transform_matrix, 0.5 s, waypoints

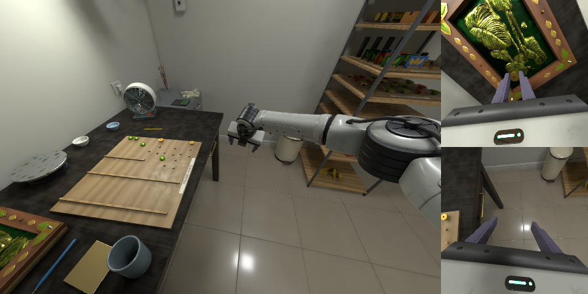R 688 -21 86, 52 0 -85, -22 -97 -14, 96. L 19 735 104, 0 0 -100, -55 -84 0, 25. Base. Camera 154 12 530, 75 10 -65, 14 -99 0
right matrix: 0.824 -0.217 0.524 0.688 -0.256 -0.967 0.003 -0.021 0.506 -0.136 -0.852 0.086; gripper: 0.096
left matrix: 0.836 -0.549 0.003 0.019 -0.549 -0.836 -0.003 0.735 0.004 0.001 -1.000 0.104; gripper: 0.025
base: 0.000 0.000 0.000

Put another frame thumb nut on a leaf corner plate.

right matrix: 0.823 -0.216 0.525 0.688 -0.260 -0.965 0.012 -0.020 0.504 -0.146 -0.851 0.086
left matrix: 0.987 0.162 0.002 -0.017 0.162 -0.987 0.003 0.757 0.002 -0.002 -1.000 0.108; gripper: 0.000
base: 0.001 0.000 0.000
